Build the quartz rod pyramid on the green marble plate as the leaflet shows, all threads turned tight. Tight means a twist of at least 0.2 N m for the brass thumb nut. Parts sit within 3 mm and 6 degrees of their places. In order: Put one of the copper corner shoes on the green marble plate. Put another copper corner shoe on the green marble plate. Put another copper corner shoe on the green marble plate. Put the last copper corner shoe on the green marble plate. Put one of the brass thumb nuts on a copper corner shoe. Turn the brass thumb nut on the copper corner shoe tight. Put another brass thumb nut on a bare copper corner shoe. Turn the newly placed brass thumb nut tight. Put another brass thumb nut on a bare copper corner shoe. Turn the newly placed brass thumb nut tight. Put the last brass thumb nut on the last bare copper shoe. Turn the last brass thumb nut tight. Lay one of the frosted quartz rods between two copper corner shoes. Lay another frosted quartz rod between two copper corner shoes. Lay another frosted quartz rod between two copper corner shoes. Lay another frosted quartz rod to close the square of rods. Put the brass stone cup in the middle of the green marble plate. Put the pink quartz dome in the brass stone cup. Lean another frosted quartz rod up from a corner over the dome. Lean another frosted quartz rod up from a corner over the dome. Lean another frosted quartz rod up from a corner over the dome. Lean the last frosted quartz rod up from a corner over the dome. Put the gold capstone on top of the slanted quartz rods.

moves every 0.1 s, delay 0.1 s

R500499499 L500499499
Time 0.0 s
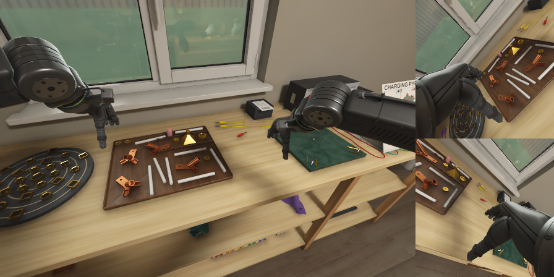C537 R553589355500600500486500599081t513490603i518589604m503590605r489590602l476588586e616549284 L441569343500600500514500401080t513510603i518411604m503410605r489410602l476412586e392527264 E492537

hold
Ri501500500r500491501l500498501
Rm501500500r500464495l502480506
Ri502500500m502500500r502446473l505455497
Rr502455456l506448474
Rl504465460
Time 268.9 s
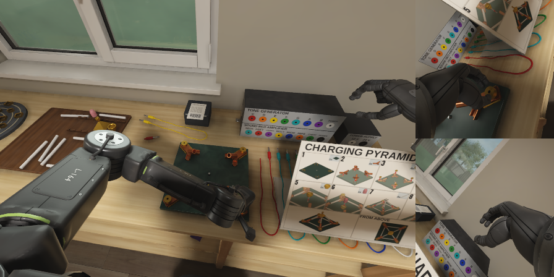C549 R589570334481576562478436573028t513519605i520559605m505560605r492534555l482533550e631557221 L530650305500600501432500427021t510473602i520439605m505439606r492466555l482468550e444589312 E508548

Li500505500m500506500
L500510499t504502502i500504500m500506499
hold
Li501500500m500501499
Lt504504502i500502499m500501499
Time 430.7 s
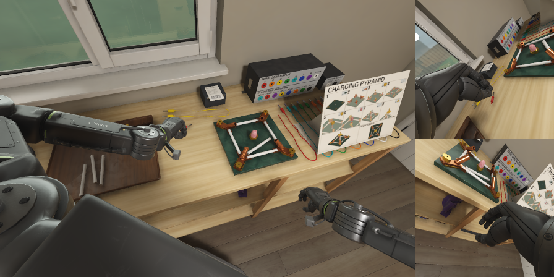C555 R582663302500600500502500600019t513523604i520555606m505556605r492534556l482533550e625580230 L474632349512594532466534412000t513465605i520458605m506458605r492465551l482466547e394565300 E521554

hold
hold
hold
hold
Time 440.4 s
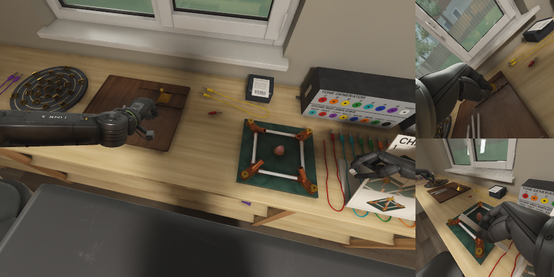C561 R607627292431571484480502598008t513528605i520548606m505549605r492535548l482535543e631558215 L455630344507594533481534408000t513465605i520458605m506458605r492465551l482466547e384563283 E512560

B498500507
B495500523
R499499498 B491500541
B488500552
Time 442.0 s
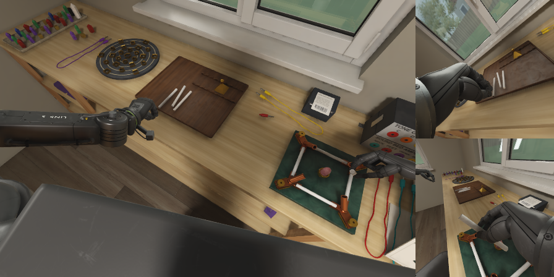C561 R607627292431571484480502598007t513529605i520548606m505549605r492535548l482535543e631558216 L456631345507594533481534408000t513465605i520458605m506458605r492465551l482466547e385563284 E512560

hold
hold
hold
hold
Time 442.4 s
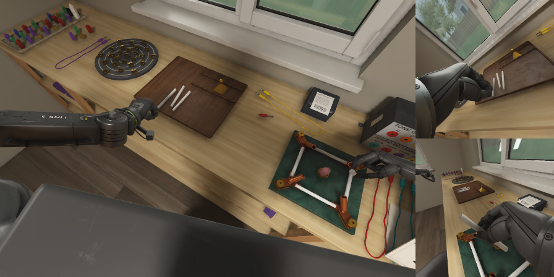C561 R607627292431571484480502598007t513529605i520548606m505549605r492535548l482535543e630558215 L455630344507594533481534408000t513465605i520458605m506458605r492465551l482466547e384563283 E512560

hold
hold
R500499500
R504496504500500499500
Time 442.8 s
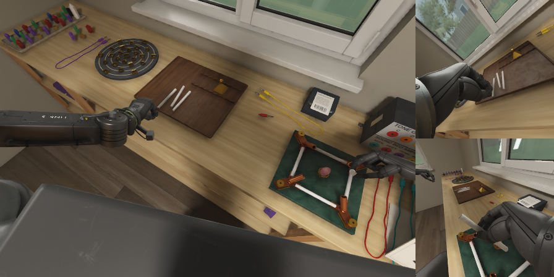C561 R607627292431571484480502598007t513529605i520548606m505549605r492535548l482535543e630558215 L455631344507594533480534408000t513465605i520458605m506458605r492465551l482466547e384563283 E512560

R511491512500499498500
R518486523
R523481531500498498500e502506525 Le500500499
R524479535500499499500e500509528
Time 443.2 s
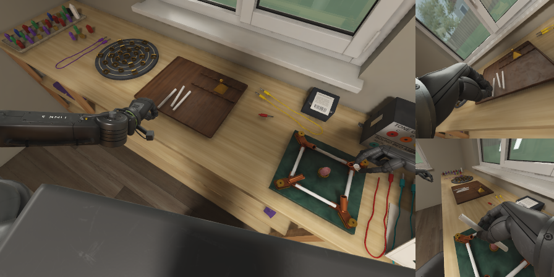C561 R610625296432572483479503598007t513529605i520548606m505549605r492535548l482535543e631558218 L455630344507594533481534408000t513465605i520458605m506458605r492465551l482466547e384563283 E512560

R521480533500500501500e499513526
R516484526e499512521
R510489516e499510514
R505494508500501501500
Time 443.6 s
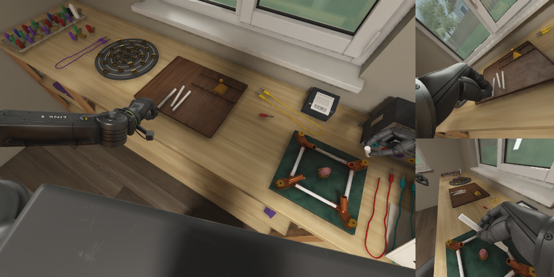C561 R617619306432571483478503598007t513529605i520548606m505549605r492535548l482535543e631561225 L455630344507594533480534408000t513465605i520458605m506458605r492465551l482466547e384563283 E512560

hold
hold
hold
hold
R499506499
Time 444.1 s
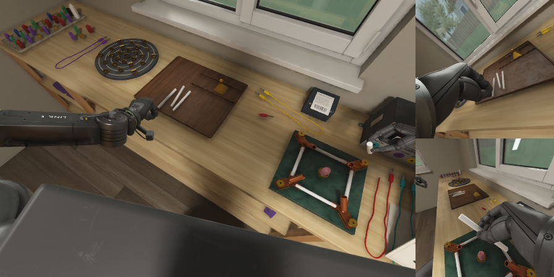C561 R618618307431571483479503598007t513529605i520548606m505549605r492535548l482535543e631562227 L455630344507594533481534408000t513465605i520458605m506458605r492465551l482466547e384563283 E512560

R499514499
R499528499
R500540499
R500549499
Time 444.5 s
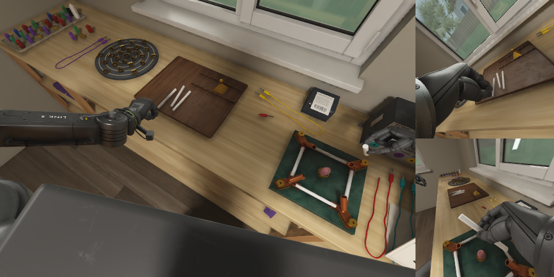C561 R618623307431571483479503598007t513529605i520548606m505549605r492535548l482535543e631563228 L455630344507594533481534408000t513465605i520458605m506458605r492465551l482466547e384563283 E512560

R500553500
R499548499
R499540499501501499500e493527513
R499528499e494522508
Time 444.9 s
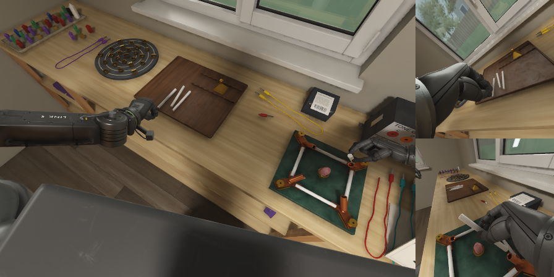C561 R618639307431570483479503598007t513529605i520548606m505549605r492535548l482535543e629570234 L455630344507594533480534408000t513465605i520458605m506458605r492465551l482466547e384563283 E512560

R499519499e495518504
R499510499
R499505499500500500500
hold
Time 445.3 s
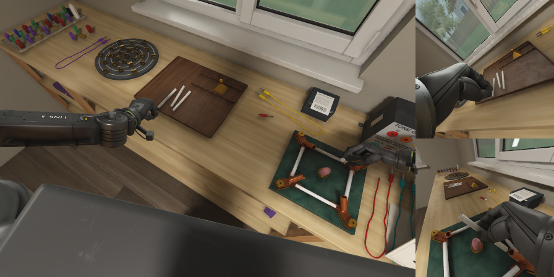C561 R618645308431571484480502598007t513529605i520548606m505549605r492535548l482535543e627576235 L455630344507594533480534408000t513465605i520458605m506458605r492465551l482466547e384563283 E512560

hold
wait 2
R500500499501498502500
R500501499502497504500
R501502499502497504500
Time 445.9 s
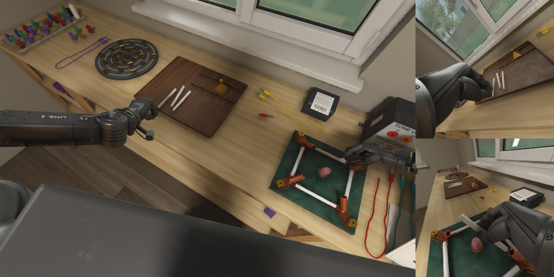C561 R618645308431571484479502598007t513529605i520548606m505549605r492535548l482535543e627577236 L455630344507594533481534408000t513465605i520458605m506458605r492465551l482466547e384563283 E512560

R501503499e495512506
R503503500
R503503500
R504503500
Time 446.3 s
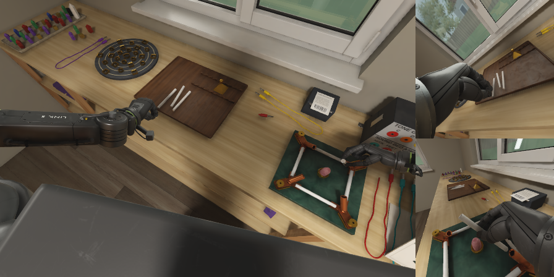C561 R618647308429568483477500597007t513529605i520548606m505549605r492535548l482535543e625581238 L455631344507594533480534408000t513465605i520458605m506458605r492465551l482466547e384563283 E512560

R503503500
hold
R502501499500500500500e498506503
R501500499e498505501
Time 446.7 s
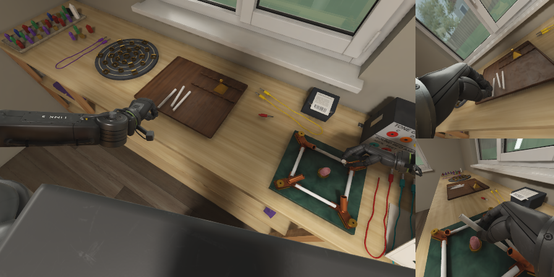C561 R619648308429568483476500597007t513529605i520548606m505549605r492535548l482535543e625582239 L455631344507594533481534408000t513465605i520458605m506458605r492465551l482466547e384563283 E512560

hold
hold
hold
hold
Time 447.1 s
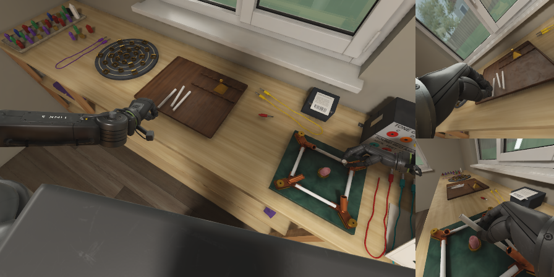C561 R620648308429568483477500597007t513529605i520548606m505549605r492535548l482535543e624583239 L455631344507594533481534408000t513465605i520458605m506458605r492465551l482466547e384563283 E512560

hold
R501501500
R503503501
R507506502
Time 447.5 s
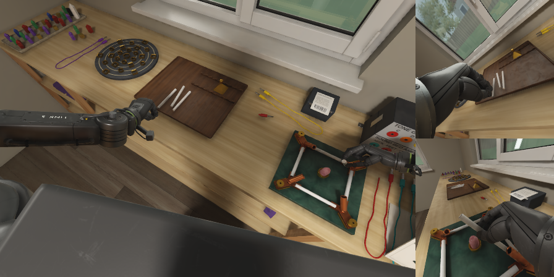C561 R620648308429568483477500597007t513529605i520548606m505549605r492535548l482535543e624583239 L455631344507594533481534408000t513465605i520458605m506458605r492465551l482466547e384563283 E512560

R510509502
R511510502
R510509502
R507507501
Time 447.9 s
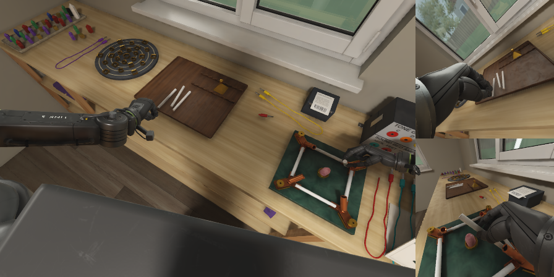C561 R623650309429568483477500597007t513529605i520548606m505549605r492535548l482535543e622586244 L455631344507594533481534408000t513465605i520458605m506458605r492465551l482466547e384563283 E512560

R505504500t501507498i499496499m500498499
Rt500502500i500499500m500499500
Rt500499500i500501500m500501500
R501499499t500498500i500501500m500502500
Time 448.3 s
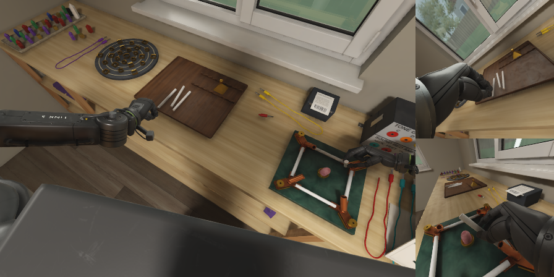C561 R625652309429568483477500597007t513529605i520548606m505549605r492535548l482535543e619588248 L455631344507594533481534408000t513465605i520458605m506458605r492465551l482466547e384563283 E512560

R500499499t500494500i500506500m500506500r500500502l500500501
Rt500494500i500507500m500506501r500499504l500500503
Rr500499503l500498504
Rr500498503l500499502
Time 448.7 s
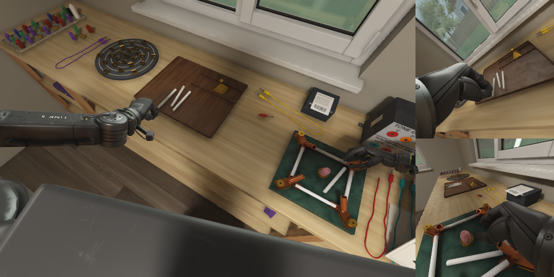C561 R625652309429568483477500597015t513525605i520552606m505554605r492535550l482535544e619588248 L455631344507594533481534408000t513465605i520458605m506458605r492465551l482466547e384563283 E512560

Rr500499503l501498503
hold
Rr500500503l501499503
hold
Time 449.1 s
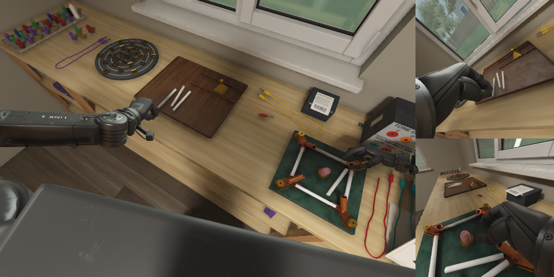C561 R625652309429568483477500597020t513523605i520555606m505556606r492533554l482532549e619588248 L455631344507594533481534408000t513465605i520458605m506458605r492465551l482466547e384563283 E512560

hold
R503495500
R506492501e500493512
R507492500503498497500e504486508
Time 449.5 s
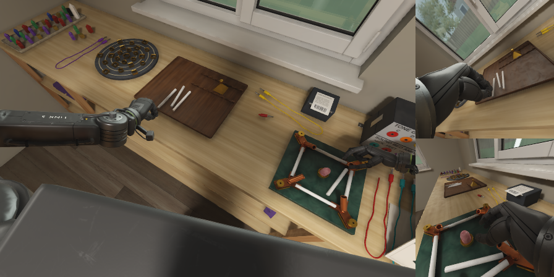C561 R626652309429568483477500597020t513523605i520555606m505556606r492533555l482532550e619588249 L455631344507594533481534408000t513465605i520458605m506458605r492465551l482466547e384563283 E512560

R504496496507495491500e511483492
R500502491511492484500e517483473
R495506486515489479500e518484460
R493507485517486475500e516486457
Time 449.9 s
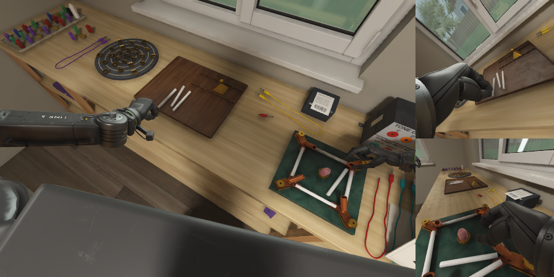C561 R627652308439578485469494595020t513523605i520555606m505556606r492533555l482532550e623582244 L455631344507594533480534408000t513465605i520458605m506458605r492465551l482466547e384563283 E512560

R492507485517484472500
R492508485516483471500
R491509485515482471500
R491509485513482472500
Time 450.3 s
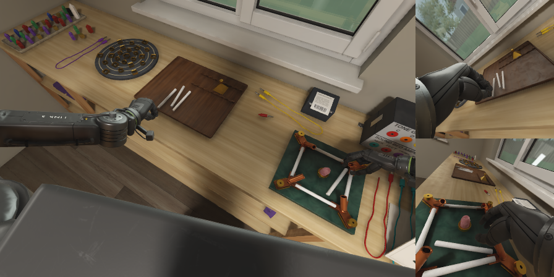C561 R626655304464593491453490588020t513523605i520555606m505556606r492533555l482532550e626579235 L455631344507594533481534408000t513465605i520458605m506458605r492465551l482466547e384563283 E512560

R492509486510483474500
R493508488508486478500
R495506491506488482500
R496505492504492488500
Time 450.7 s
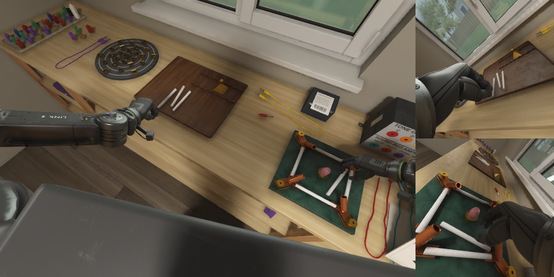C561 R624659300491600498437496578020t513523605i520555606m505556606r492533555l482532550e629574228 L455630344507594533481534408000t513465605i520458605m506458605r492465551l482466547e384563283 E512560

R496505493502495493500
R497505493
hold
hold
